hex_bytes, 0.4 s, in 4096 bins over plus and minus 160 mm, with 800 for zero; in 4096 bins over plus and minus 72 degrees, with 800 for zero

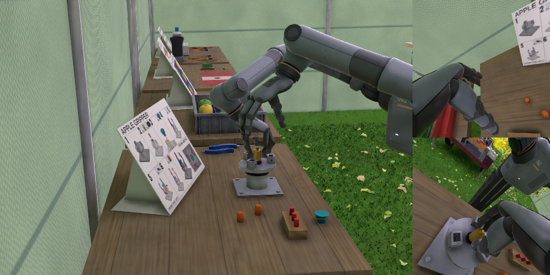R 156 524 1553, 2 100 0, 100 -2 -3, 29, tips 17 24 123, 26 69 125, 6 70 125, -13 40 67. L 139 354 1245, 0 100 0, 92 0 39, 96, tips 17 13 122, 29 -106 123, 6 -107 125, -18 -107 121. Base. Camera 1510, -1 29 96, 100 2 0

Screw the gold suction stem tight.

8037FD80480981F3ABB188008008007FF7F4800800800800800800800800800800800800800000800800800800800800800800800800800800800800800
